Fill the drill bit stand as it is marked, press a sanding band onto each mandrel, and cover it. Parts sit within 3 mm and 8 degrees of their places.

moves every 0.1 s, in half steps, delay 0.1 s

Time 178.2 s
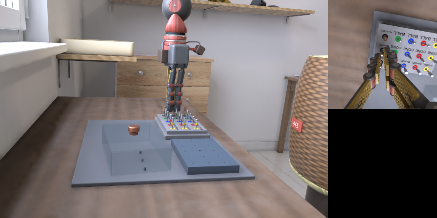C514 R506549448501600500540500408006e560391440

R504494500
R504490500
R503490501
hold
hold
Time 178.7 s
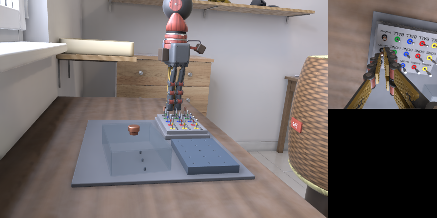C514 R507548448500600500540500409006e561390440

hold
R503500501
R503502501500500500510
R503502501500500500508
hold
hold
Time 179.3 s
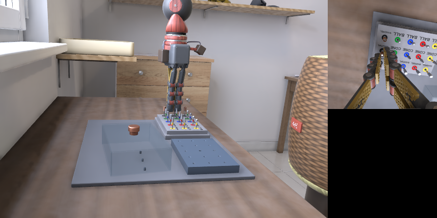C514 R507549448501600500540500409006e561390440

hold
hold
hold
hold
R500482500
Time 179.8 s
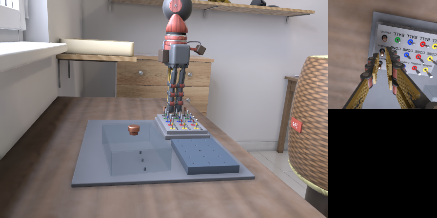C514 R507549448501600500540500409014e561390440

R501464497500500500528
R494448478
R489446453
R477462425
R470484406
